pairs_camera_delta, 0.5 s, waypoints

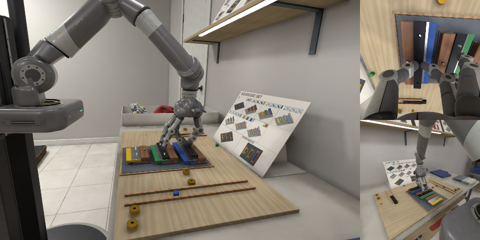R 26 84 792, -5 97 24, -97 2 -26, 3, tips 0 -15 176, 30 98 175, 0 11 178, -30 95 176. Base. Camera 341, 4 -97 -23

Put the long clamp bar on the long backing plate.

position x=+0 y=+9 z=+2 rotation rx=+0.0 ry=+0.0 rz=-0.1 grip=-3 thumb thumb_x=+0 thumb_y=+8 thumb_z=-3 index index_x=+0 index_y=+0 index_z=+0 middle middle_x=+0 middle_y=-12 middle_z=-5 ring ring_x=+0 ring_y=+0 ring_z=+0 | base forward=+0 left=+0 turn_left=+0.0
